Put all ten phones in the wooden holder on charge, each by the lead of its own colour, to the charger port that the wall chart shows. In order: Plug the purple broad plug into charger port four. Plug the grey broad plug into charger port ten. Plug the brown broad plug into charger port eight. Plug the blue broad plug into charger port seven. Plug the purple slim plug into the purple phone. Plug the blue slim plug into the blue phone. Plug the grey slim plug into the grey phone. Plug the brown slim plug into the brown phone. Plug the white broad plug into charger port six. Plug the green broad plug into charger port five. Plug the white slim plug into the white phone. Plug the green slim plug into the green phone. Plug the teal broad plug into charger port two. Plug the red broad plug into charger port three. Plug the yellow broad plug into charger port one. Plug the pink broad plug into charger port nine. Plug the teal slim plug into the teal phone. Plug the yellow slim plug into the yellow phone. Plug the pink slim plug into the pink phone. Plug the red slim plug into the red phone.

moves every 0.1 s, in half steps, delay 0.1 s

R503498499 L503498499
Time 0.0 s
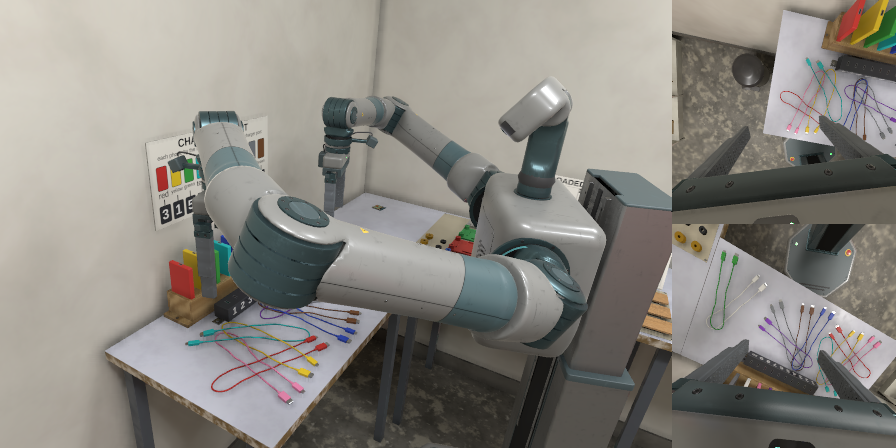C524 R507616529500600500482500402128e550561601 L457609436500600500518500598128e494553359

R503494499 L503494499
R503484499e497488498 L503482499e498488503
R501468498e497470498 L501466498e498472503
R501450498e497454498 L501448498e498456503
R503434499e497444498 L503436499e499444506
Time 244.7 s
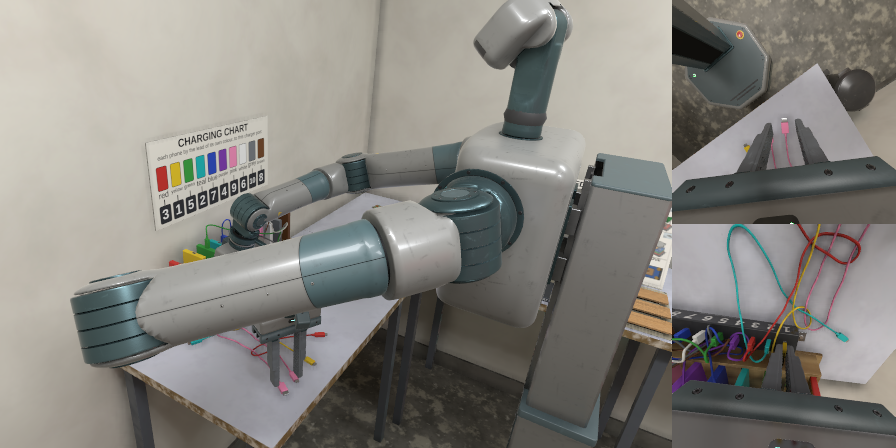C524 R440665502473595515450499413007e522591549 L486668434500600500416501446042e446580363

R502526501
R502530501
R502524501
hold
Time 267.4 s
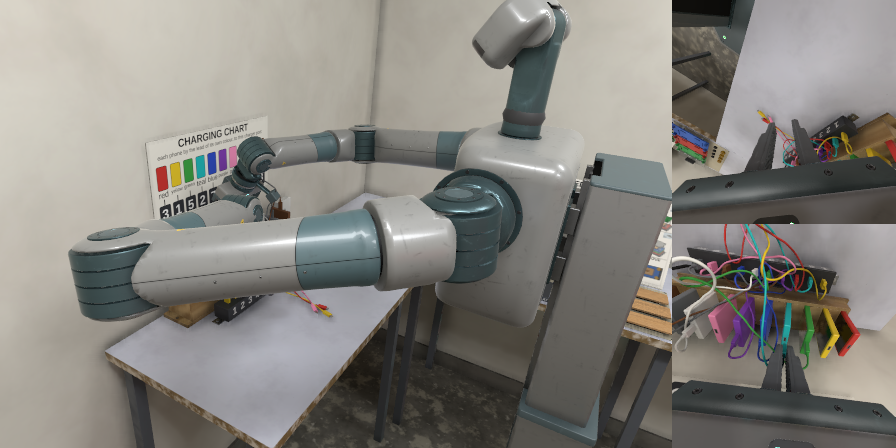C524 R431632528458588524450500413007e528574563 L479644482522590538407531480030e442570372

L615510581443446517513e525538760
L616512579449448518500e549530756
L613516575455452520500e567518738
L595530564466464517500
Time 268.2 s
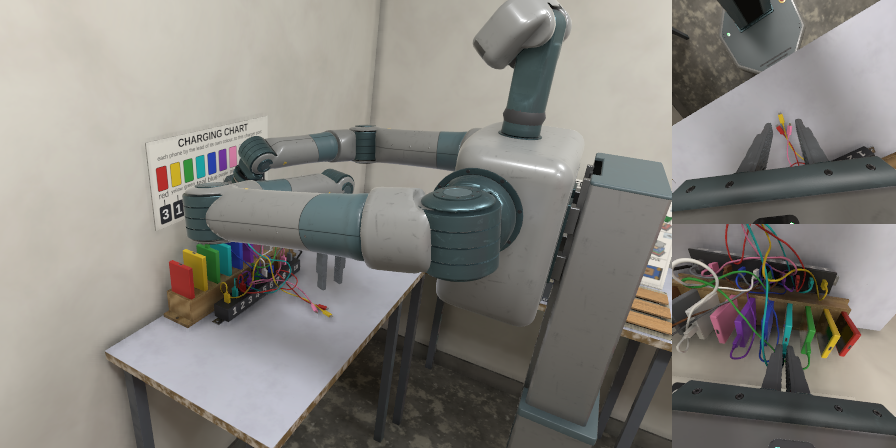C524 R432631529458588523450499413007e528574563 L508655503500600500423500436043e454578437

L503578499
L503560499
L501542498
L501522498
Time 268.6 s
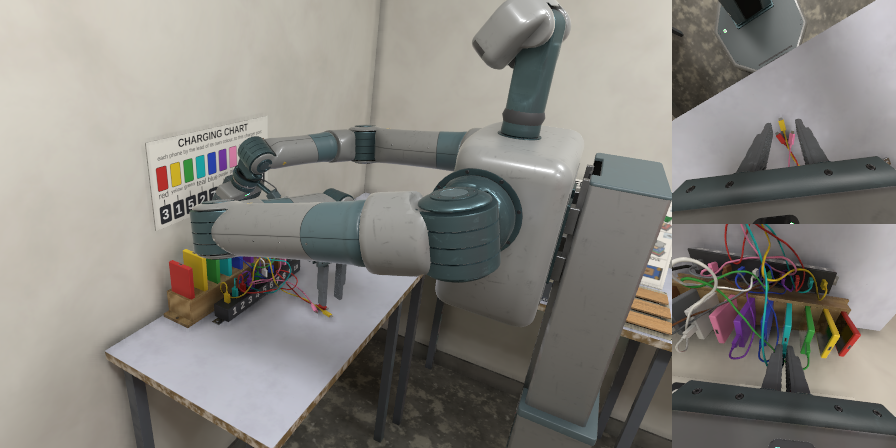C524 R431632528458588524450499413007e528574563 L508666503500600499423499436043e456586439

L501510498
hold
hold
hold
hold
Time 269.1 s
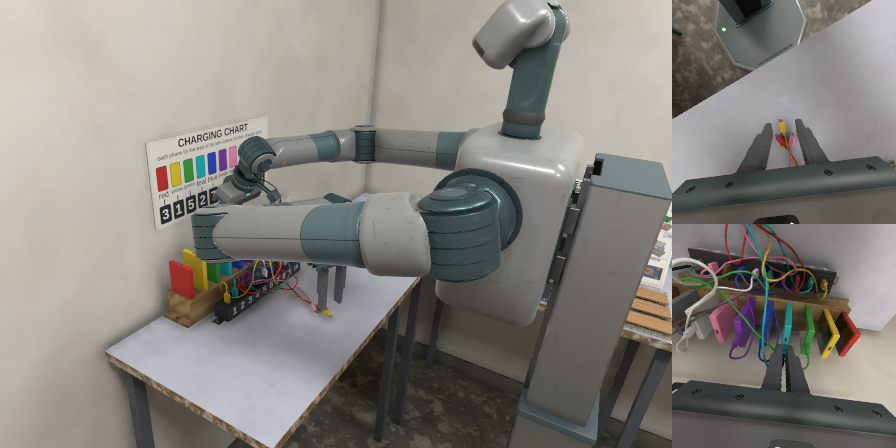C524 R431632528458588524450499413007e528574563 L508669503500600500423499436043e457588438

hold
L502498497
R500498496 L500498496
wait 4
R500508500
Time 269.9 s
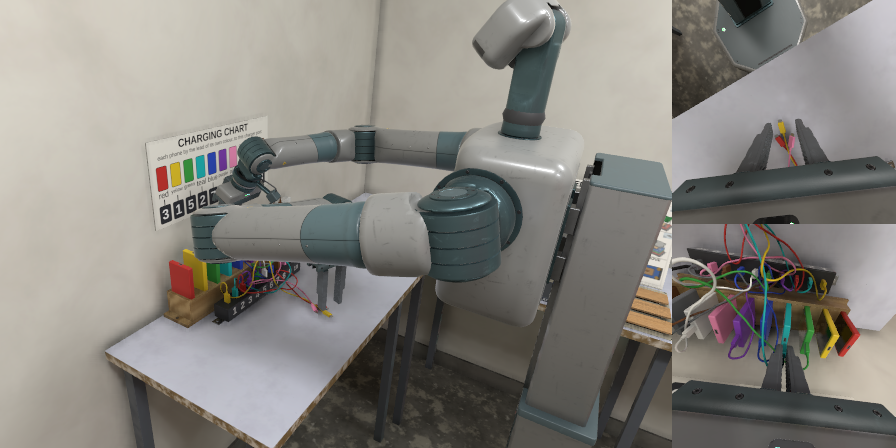C524 R431632528458588524450499413007e528574563 L508669503500600500423499436043e456588438

R499518502
R497522501
R498518499
R503510499
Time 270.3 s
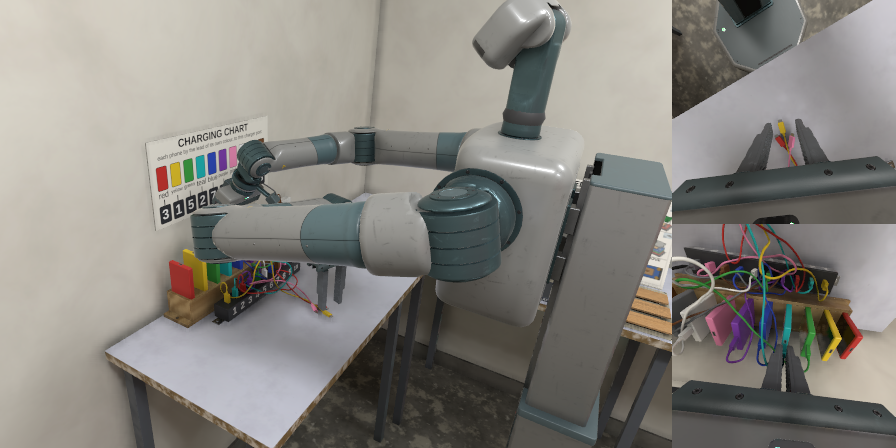C524 R431634528458588524450499413007e528575563 L508668503500600500423499436043e456588438

R505504499
R507502497
R506502494
R506502494497500493500
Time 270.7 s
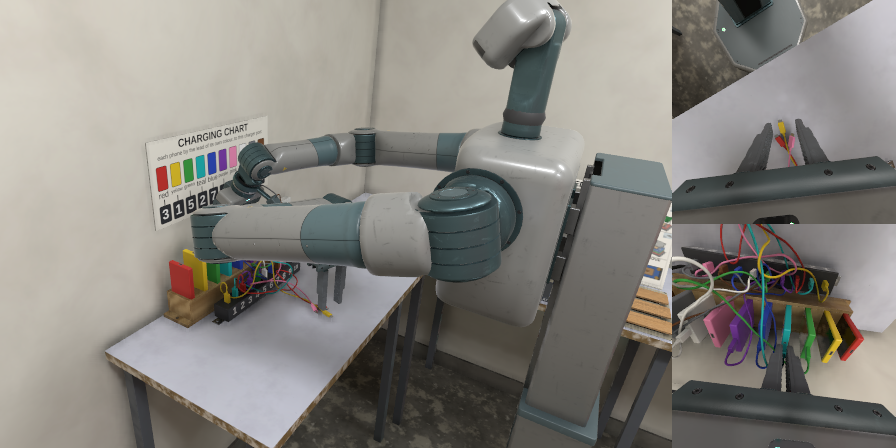C524 R431635528457587524450499413007e528576563 L508668503500600500423499436043e456588438

R507504497495500490500
R503506499489500479500
R500506500484500472500
R497508501484500472500
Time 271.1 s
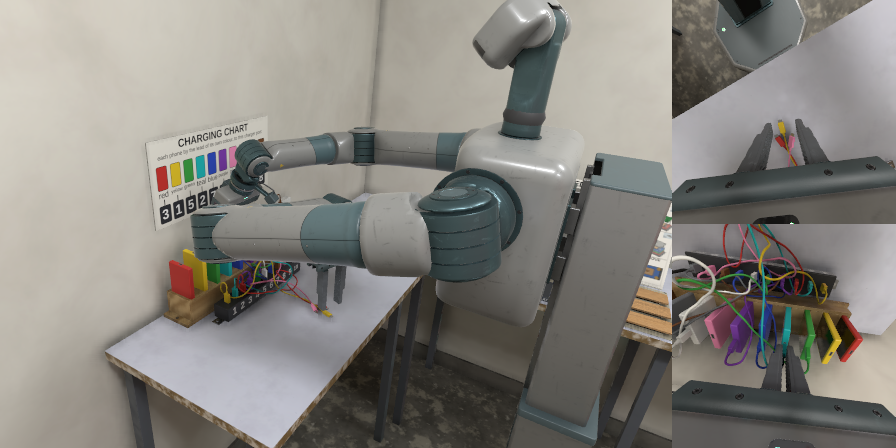C524 R431635528463590521450499413007e527575562 L508668503500600500423499436043e456588438

R497508501487500478500
R500508500
hold
hold
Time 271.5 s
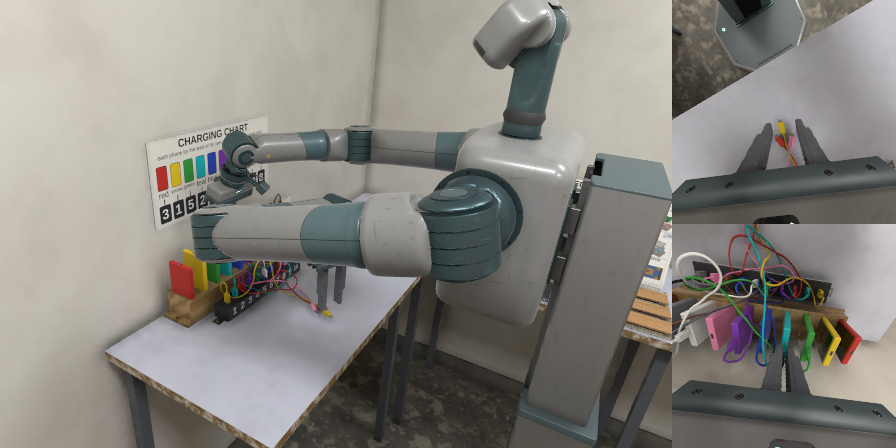C524 R430635529473595515450499413007e524574558 L508668503499600500423499436043e456588438

R503506499499500497500
hold
hold
R501514498
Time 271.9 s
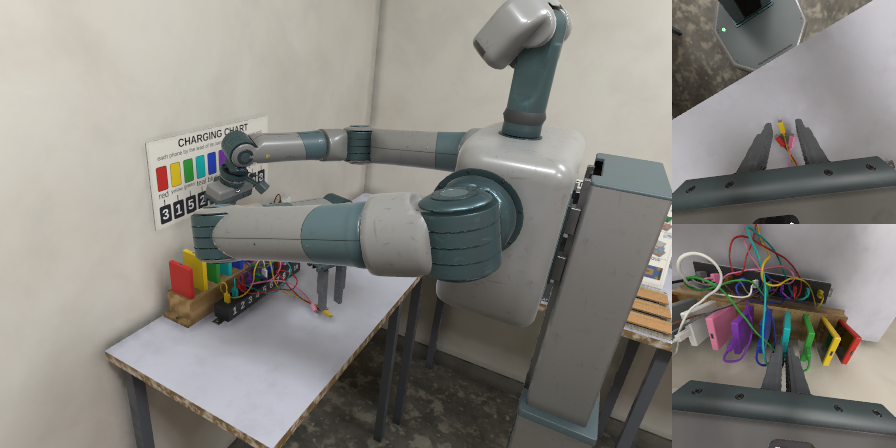C524 R430635529474595515450499413007e524574558 L508668503500600500423499436043e456588438

R501520498
R503526499
R502528501
R502526501
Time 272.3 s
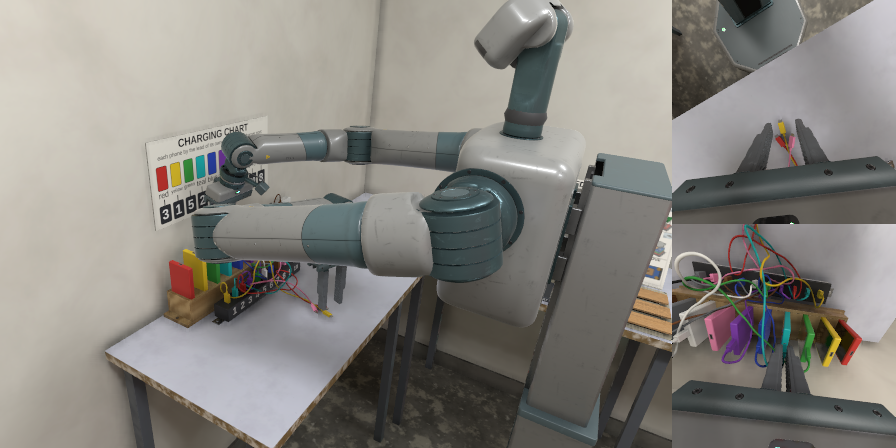C524 R430636529473595515450499413007e524574558 L508668503499600500423499436043e456588438

hold
R502512501
R502504501
R502502501
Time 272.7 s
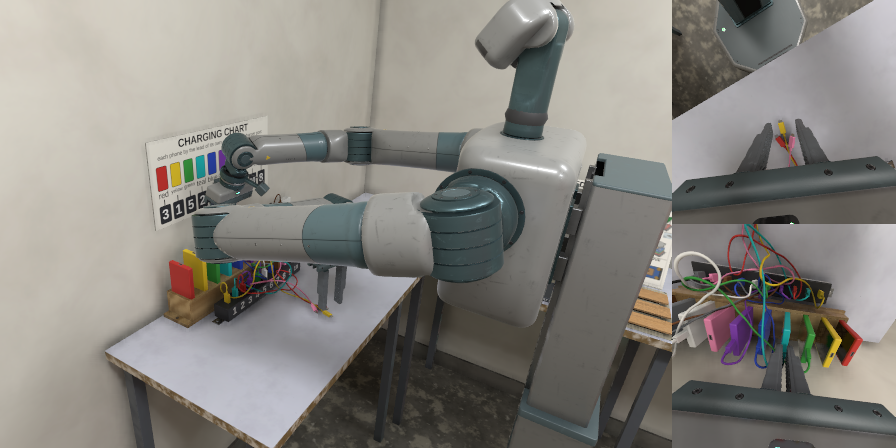C524 R430636529473595515450499413007e524574558 L508668503499600500423499436043e456588438

hold
hold
hold
R503502499500500500511 L506506501500492500479
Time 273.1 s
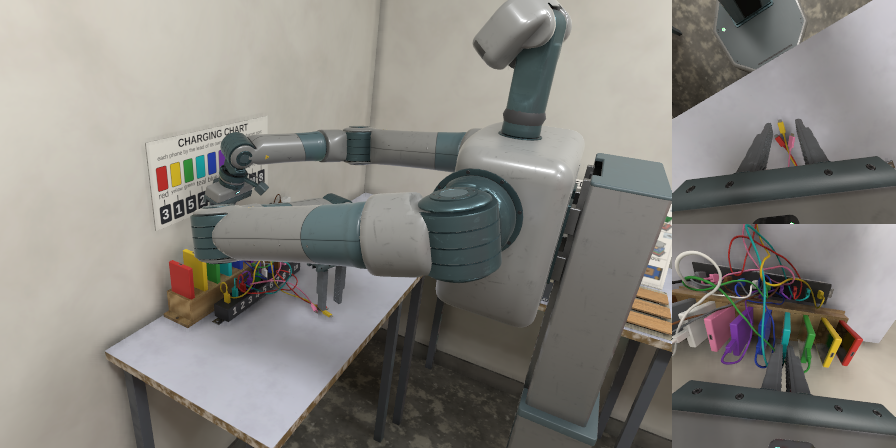C524 R430636529474596514450499413007e523574558 L508668503500600500423499436043e456588438

L510516503501486498500
R504490498e498506496 L513532506501480498500
R509474496 L512544507503480499500
R519452488 L511548504502484501500
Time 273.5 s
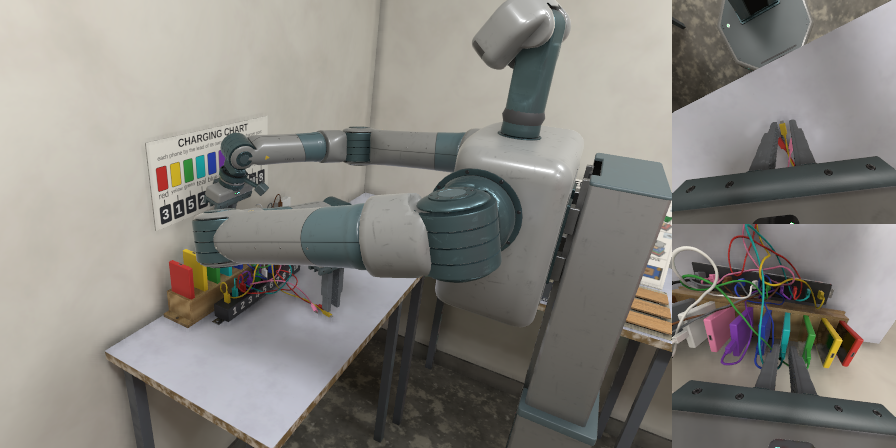C524 R430636529474596514450499413018e524574558 L509672504500600500428500430022e457590438

R532434482500500500508 L508546502
R556430469 L504532500
R582438461 L503520499
R610456464493500500500
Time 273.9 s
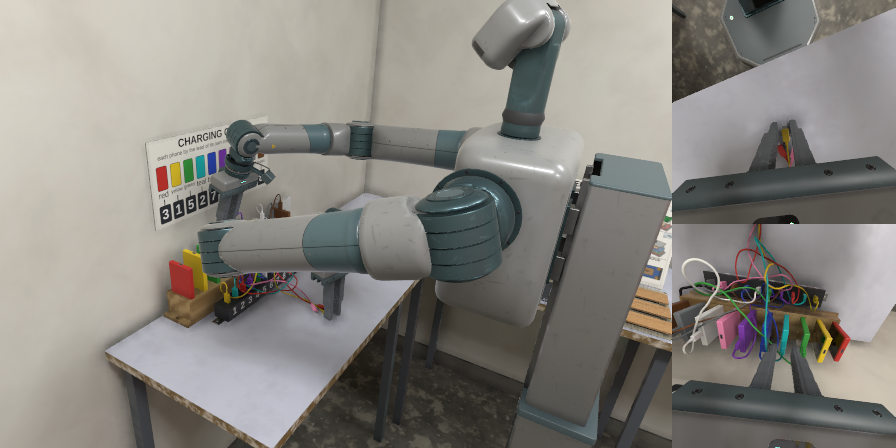C524 R436627526474595514450499413026e525571560 L510678504500600500432500427022e459595438

R631468481484498500500 L501502498500500500479
R645480508472496500500
R653486533465494500500 L500498500
R656490552460494501500 L502486501
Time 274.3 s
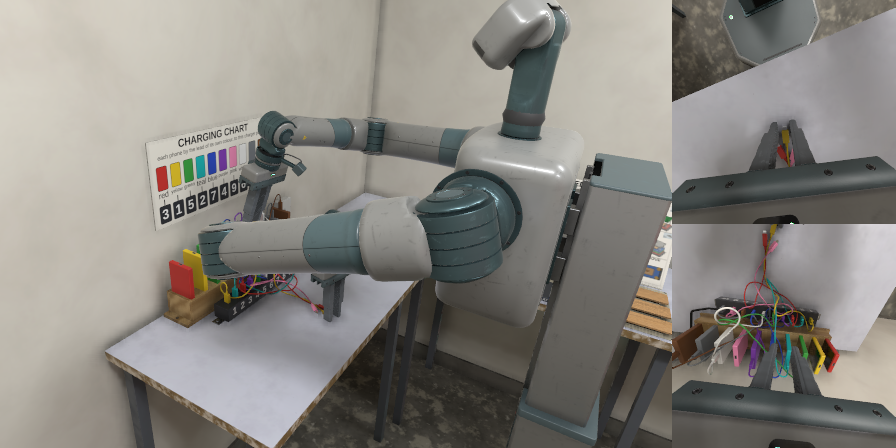C524 R455622523473596506451491413026e535570571 L510679504500600500432500427022e459596438

R656492559456494499500 L500472500e491478499
R656490563455494501500 L494450499507506497500e481466489
R654488562455494501500 L484432500513514494500
R654488562455494501500 L466424503528530489500
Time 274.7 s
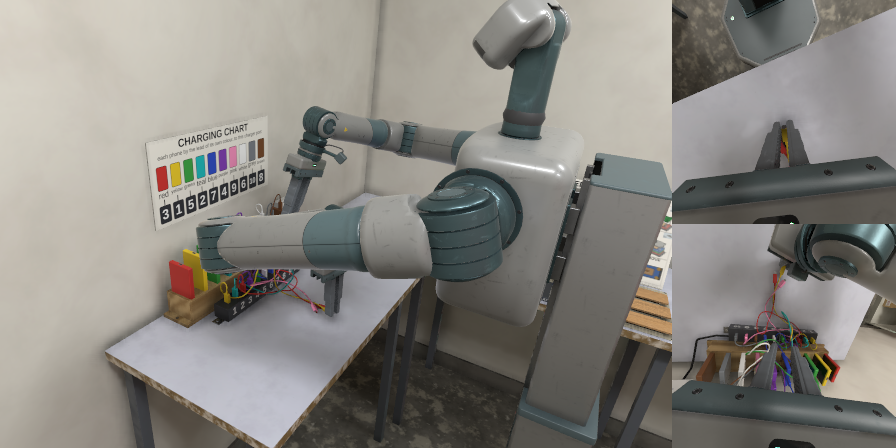C524 R479621533472594483454471416026e563576589 L509675505501600502431502428012e458593438

R652488558455494501500 L448424509542546485500
R634492545460494501500 L434428509554558484500
R609498524464494502500 L425430513563566484500
R560512482473496502500 L420430513570568488500
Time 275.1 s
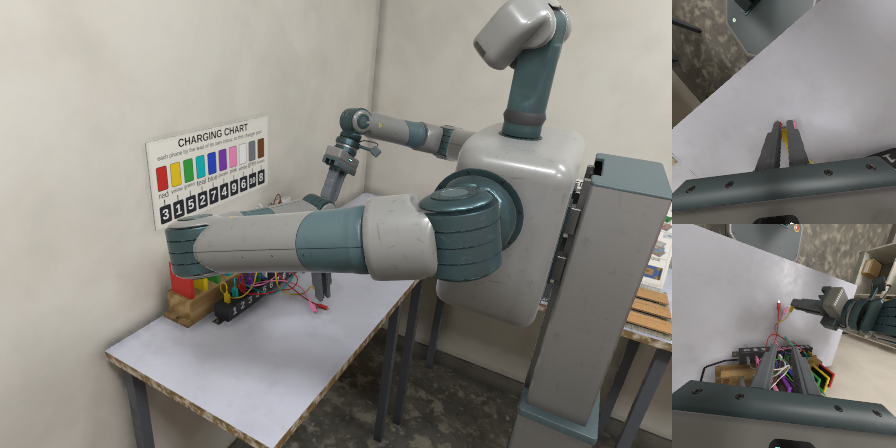C524 R504620543471587459458450424026e601579598 L500662507513596525415524454012e448587417

R512526442481498500500 L418430512574568493500
R473536409 L421430511575560499500e484504348
R450542393 L425434508573554502500
R440544389 L430438512571546506500
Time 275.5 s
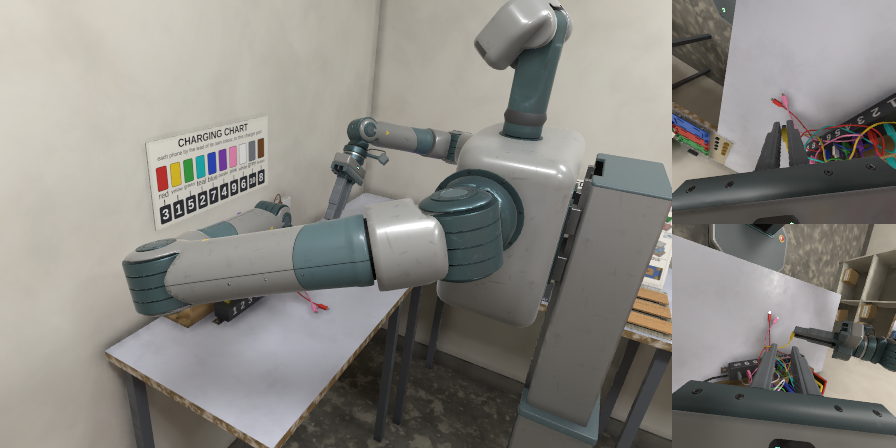C524 R505624534472583452458444428026e603582598 L489653508528582550407536493012e444587397

R434546393 L435442515571542510500
R435548410 L448456520562534509500e524566437
R437546434 L468476523546524509500e527574467
R442542460 L485492521529514506500e524564491
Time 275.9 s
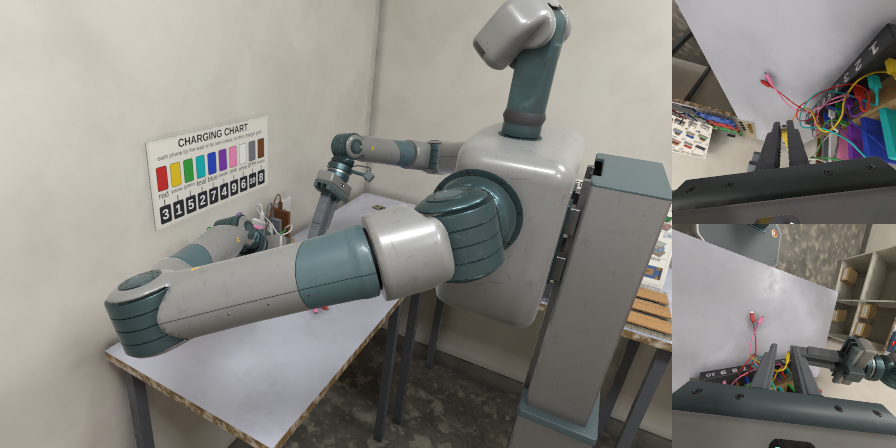C524 R493632517472583451458444428026e584591593 L479644511540560569408528528012e447595380

R450536482 L497500517
R463528492 L503502511
R477518496
R488508497
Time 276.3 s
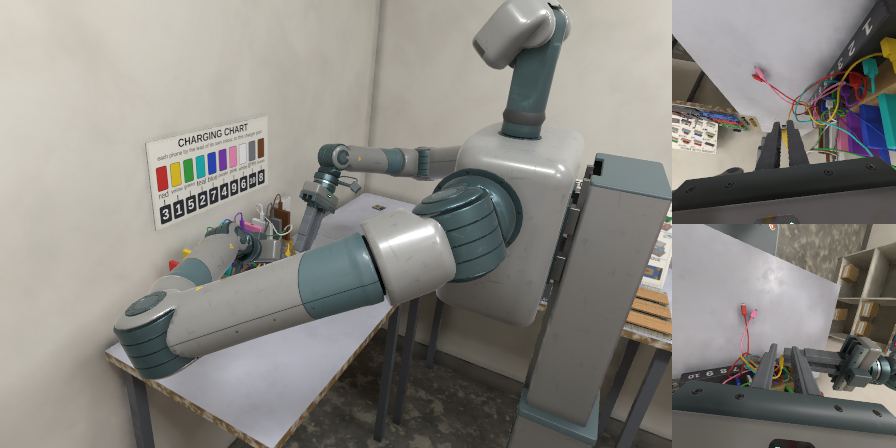C524 R486637515472583451458444429026e578594590 L478644514541557572409525532012e449600380

hold
hold
hold
R497502501
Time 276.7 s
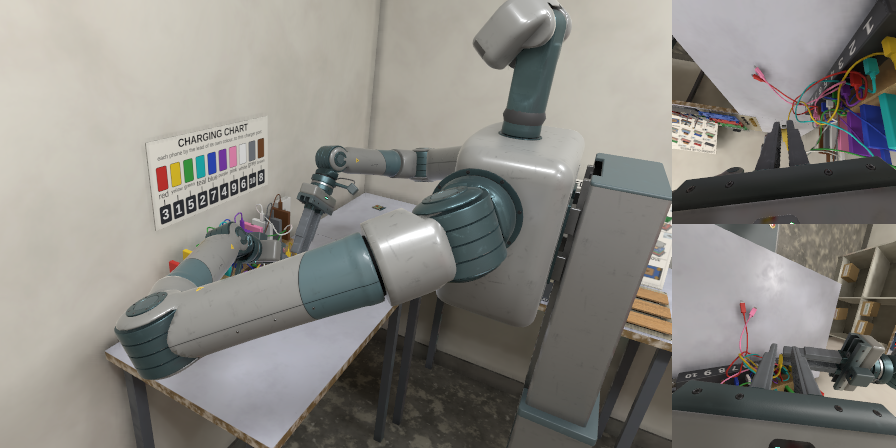C524 R485638515472583451458444428026e577595590 L479644514541556572409525532012e449600381

R492504502
R481508505
R474510508
R470512508
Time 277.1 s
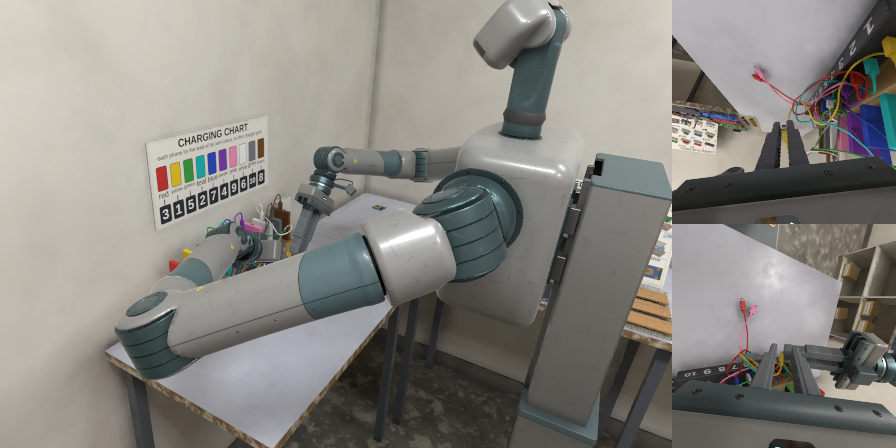C524 R483639516472583451458444429026e576595589 L479644514541557572409525532012e449600381

R472512509
R478510505
R485506502
R493502500
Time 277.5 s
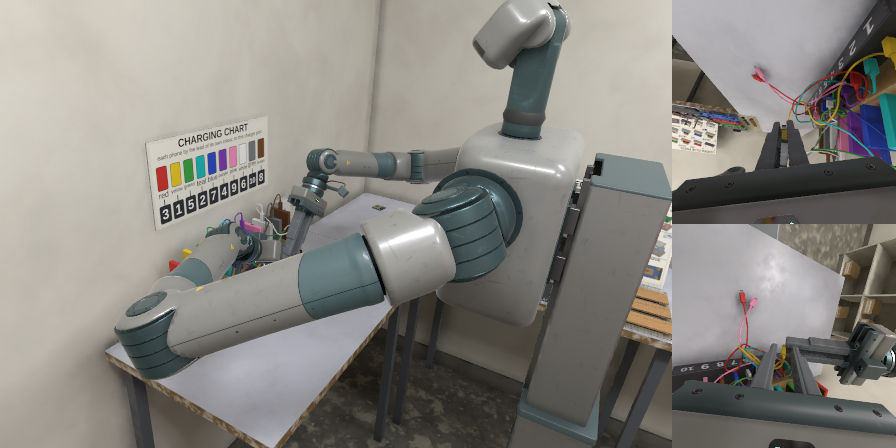C524 R479641517472583451458444429026e573596588 L479645514541557572409525532012e449600381

hold
hold
R501498498500500500474
hold
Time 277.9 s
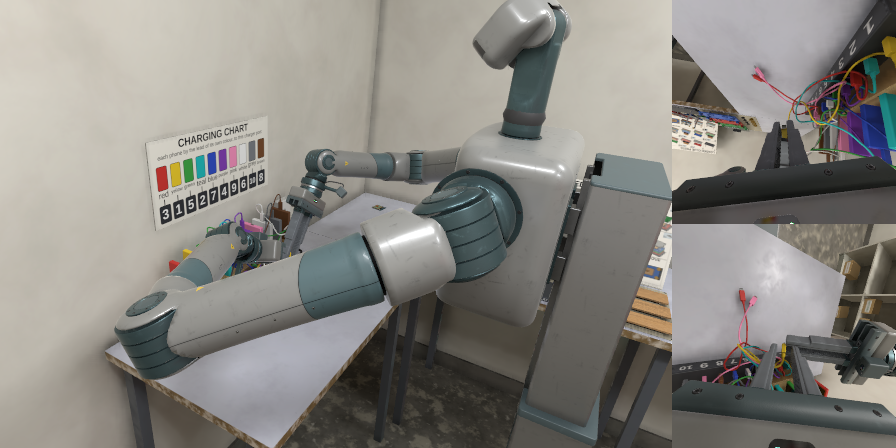C524 R478641517472583451458444428024e573596587 L479644514541557572409525533012e449600381

hold
R501498498
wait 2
L503498499502502501518
hold
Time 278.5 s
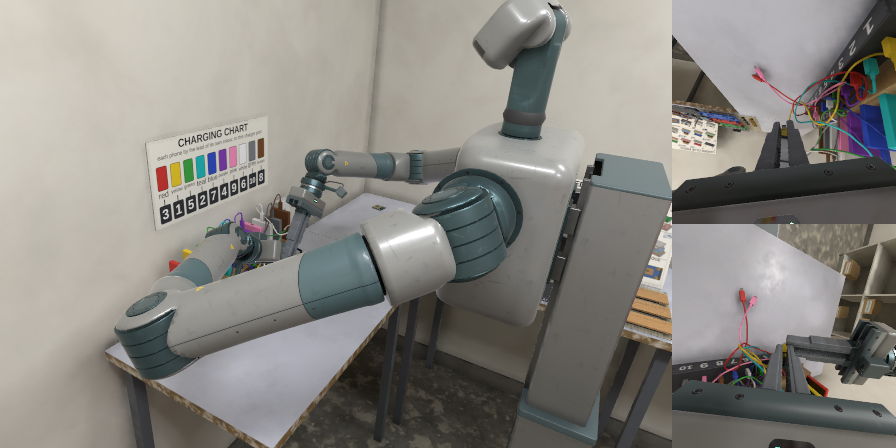C524 R478642517472583451458444428007e573596587 L479644514541557572409525532012e449600381

hold
L503498499500500500500
L499494490
L491488476
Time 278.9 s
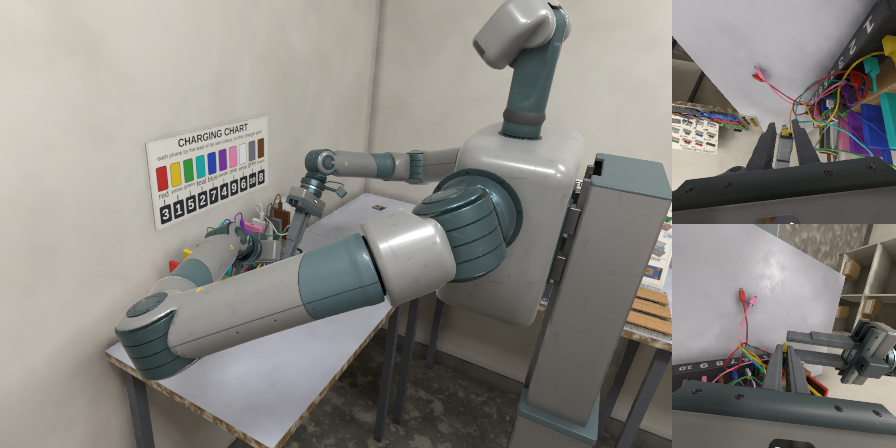C524 R478642517472583451458444429007e573596587 L479644514541556572409524533030e449600381

R498496496502500501500 L475482448
R488492493508502502500 L459480417498498499500
R465484484519504504500 L452484394489492496500
R436474471534506506500 L457494385475484492500
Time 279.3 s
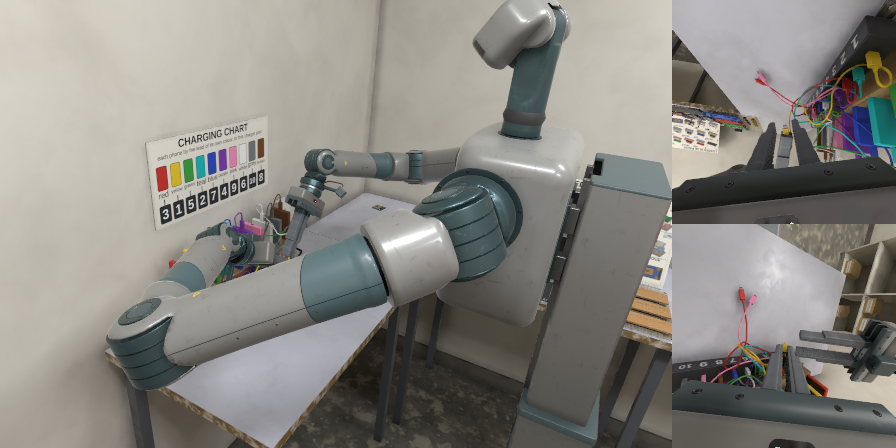C524 R477641517471583453458445428007e572596587 L474642506541557572409525532030e449599374

R404464458549510508500 L471506389458472489500
R381452449561512511500 L485516397441460486500
R367444446569514513500 L496522406430450484500
R361436444572514516500 L503522410425440485500
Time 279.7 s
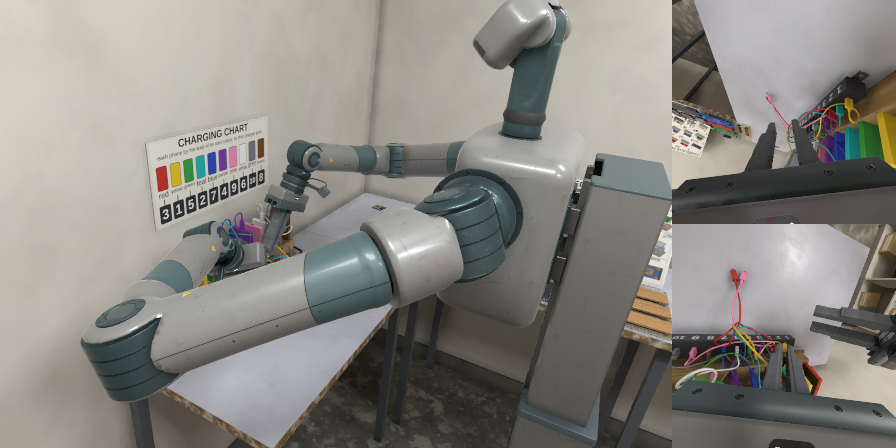C524 R462636510466591476457463418007e554590581 L470643489534570563407536511030e449590362

R359438450570514516500 L505522410426434488500e480432518
R359444462563514515500 L505522410425430492500
R364460486551512512500 L505520410429426497500
R371482513536508510500 L505520410432422504500
